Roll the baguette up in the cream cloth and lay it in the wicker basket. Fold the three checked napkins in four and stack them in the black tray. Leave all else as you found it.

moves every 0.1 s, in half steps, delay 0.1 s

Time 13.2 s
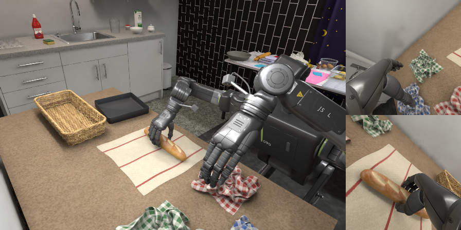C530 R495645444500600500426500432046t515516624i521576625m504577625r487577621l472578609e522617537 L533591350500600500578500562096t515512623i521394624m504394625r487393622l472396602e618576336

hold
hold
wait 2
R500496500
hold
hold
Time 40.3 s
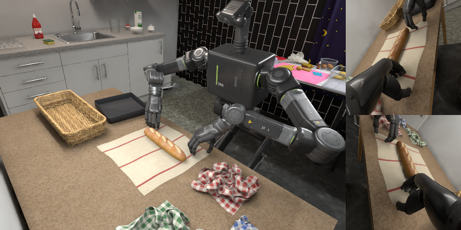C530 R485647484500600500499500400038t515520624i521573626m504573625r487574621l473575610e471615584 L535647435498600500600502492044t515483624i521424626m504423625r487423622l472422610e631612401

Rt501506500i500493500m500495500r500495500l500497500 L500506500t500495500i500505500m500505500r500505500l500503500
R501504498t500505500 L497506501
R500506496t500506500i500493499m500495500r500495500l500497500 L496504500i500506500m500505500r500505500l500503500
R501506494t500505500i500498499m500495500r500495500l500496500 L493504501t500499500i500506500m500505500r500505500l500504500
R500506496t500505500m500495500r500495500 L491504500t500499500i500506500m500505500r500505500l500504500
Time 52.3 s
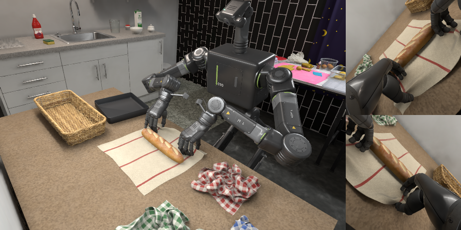C530 R488647473499600499441498420032t515518625i520569625m504559625r488547622l472590609e472625562 L521647435498600499590502545049t515499624i521433625m504437625r488445622l472446609e608620404

R500506500t500509499 Lt502473498i499511497m501507498r500501500l501500500
Lt502474496i499510498m501509499r500507500l500507500
Lt502479496i500510499m500510499r500510500l500509500
R498500499500500500500t500508500 L500498500500500500500t500502501i501495503m499499502r500504500l500504500
L500496500i501496503m500501502r500506499l501506500
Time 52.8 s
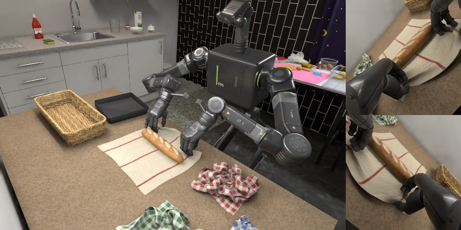C530 R488647473499600499441499420030t515520625i520569625m504560625r488547622l472590609e472625562 L522648435499600499590501545006t515471622i520450622m504449623r488447622l472445610e608620404

Rt500508499 L500498500i500498503m500502502
Rt500508499
Li500505500m500504500
Rt500506500 Lt500493500m500501499
Rt500505500 Lt501484498i500506498m500503499
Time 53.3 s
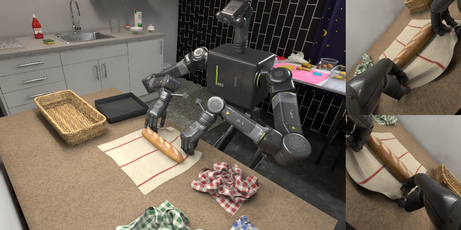C530 R488647473499600499441499420021t515529624i520569625m504560625r488547622l472590609e472625562 L521647435499600499590501545013t515478624i521449626m504451626r488453621l473451610e608620404

Rt500506500 Lt502476494i499509496m500505497
Rt501506499 Lt502475492i499510495m501506497
Rt501507499 Lm501505498
Rt500507499 Lt502481494i498510496
Rt500505500
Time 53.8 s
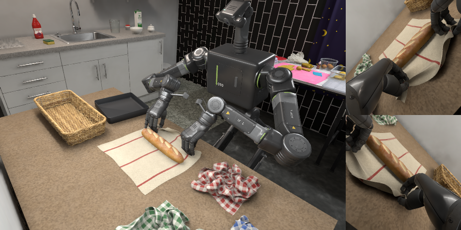C530 R488647473499600499441499420015t515534625i520569625m504560625r488547622l472590609e472625562 L521648435500600499590500545000t516466623i523453624m505455624r488453621l473451610e608620404

Rt500505500
Rt500505500 Lt502480493i498512495
Rt500506499
Rt500508499 Lt502479492
Rt500508499
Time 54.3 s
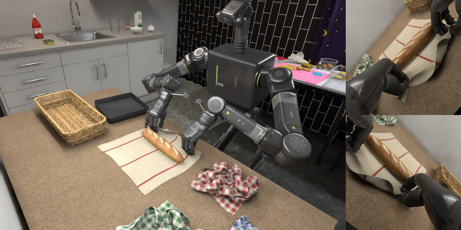C530 R488647473499600499441499420011t515538625i520569625m504560625r488547622l472590609e472625562 L521647435500600499590501545000t516465624i523454624m505454625r488453621l473451610e608620404

Li496510495
Rt500506499i501499500r500502500
Rt501509496i500495499m501498499r500512500 Lt502480493
Rt502518493i500489498m501494499r500511500 Li494509496
Rt502521491i500487497m500492498r500506500l501499500
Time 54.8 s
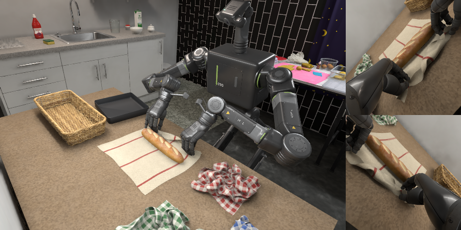C530 R488647473499600499441499420003t515546624i521568625m504560625r488550622l472590609e472625562 L522647435500600499590501545000t516465624i526454624m505454625r488453621l473451610e608620404

Li495511495
hold
Ri499491497m501492497l500499500
hold
Rl500498500 Lt504480493
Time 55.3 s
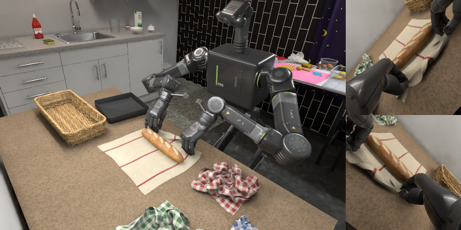C530 R488647473499600499441499420000t516550623i521565625m503560626r488557622l473589609e472625562 L521647435500600500590501545000t514465624i519452625m504454625r488453621l473451610e608620404

hold
Rl500499500
Rl500499500
hold
R502502501l500499500
Rl500499500 L500502500
Rl500499500
Rl500499500
Rl500499500
Rl500499500
Rl500499500
Rl500499500 L500500500
hold
R502500501l500499500
hold
Rl500499500
hold
Rl500499500
hold
R502498501l500499500 L502498501
R502492501 L502492501
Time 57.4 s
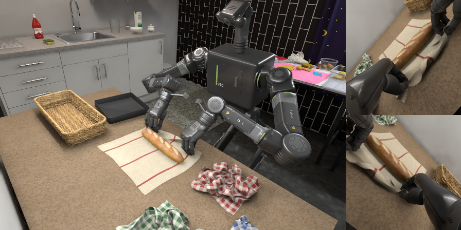C530 R488647473499600499441499420000t516550623i521565625m504560626r488556622l472581609e472625562 L521647435500600499590501545000t514464624i519452625m504454625r488453621l473451610e608620404

R502486501l500499500 L500486500
R500480500 L500480500
R500478500l500499500 L500478500
R499476497 L497476501
R499474497l500499500 L496476500
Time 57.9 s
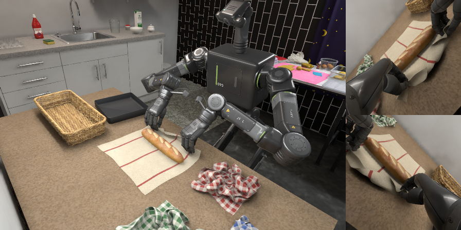C530 R488644473499600499441499420000t516550623i521565625m504560626r488556622l472580609e472624561 L521644435500600499590501545000t513464624i519452625m504453626r488453621l473451610e607619403

R497474496 L496476498
R497476496l500499500 L495478497
R496480494 L495480497
R497486496l500499500 L496484500
R499492497 L498490499
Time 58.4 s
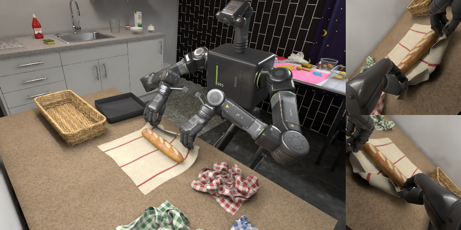C530 R487639471499600499441499420000t516550623i521565625m504560626r488556622l472579609e470622558 L520639434500600499590501544000t513464624i519452625m504453626r488453621l473451610e604616403

Rl501499500
Rl501499500
hold
Rl500499500
hold
hold
Rl500499500 L504500502
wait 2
